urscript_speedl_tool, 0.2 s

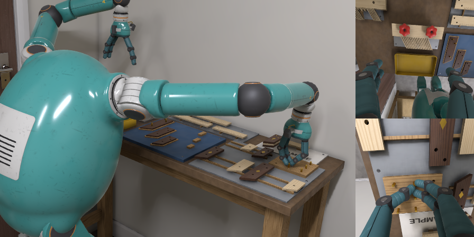R 403 615 1348, -7 100 2, -78 -6 62, 0, tips 0 -7 145, 12 8 146, -12 3 146. L -209 403 1791, 0 100 0, 79 0 -61, 126, tips 0 75 145, 12 -74 147, -12 -74 147. Base. Camera 640, 2 34 94, 100 -5 0

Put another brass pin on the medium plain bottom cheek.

speedl(in_tool([0.000, 0.016, -0.091, 0.00, 0.00, 0.00]), a=5) # right
rq_move(255) # right
set_thumb([0.000, -0.010, 0.010]) # right
set_index([0.000, 0.010, 0.006]) # right
set_middle([0.000, 0.009, 0.004]) # right
speedl(in_tool([0.000, 0.000, 0.000, 0.00, 0.00, 0.00]), a=5) # left
rq_move(0) # left
set_thumb([0.000, 0.000, 0.000]) # left
set_index([0.000, 0.000, 0.000]) # left
set_middle([0.000, 0.000, 0.000]) # left
set_base([0.000, 0.000, 0.00])
